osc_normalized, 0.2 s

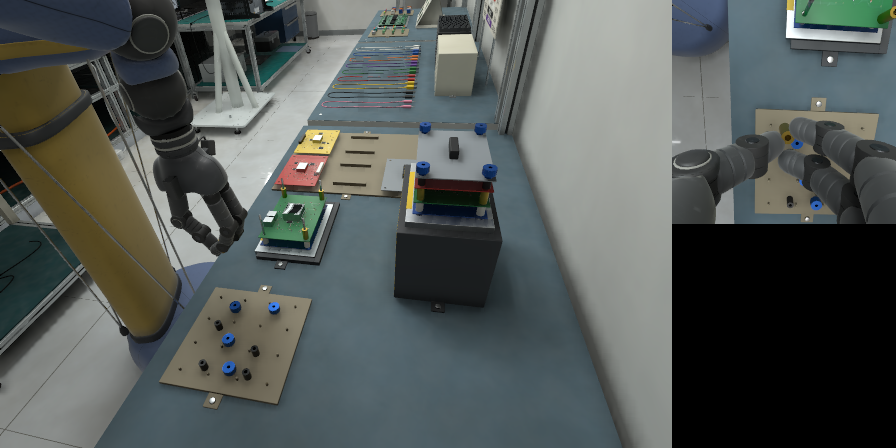R 380 -525 130, 3 0 -100, 95 -31 3, 0, tips 0 -11 176, 15 14 179, -15 6 176. Base. Camera 570 -1029 538, 3 78 -62, 99 -10 -7

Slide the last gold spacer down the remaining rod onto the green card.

[0.127, 0.229, 0.014, 0.013, -0.032, 0.185, 1.00, 0.000, 0.000, 0.000, 0.000, 0.000, 0.000, 0.000, 0.000, 0.000, 0.000, 0.000, 0.000]
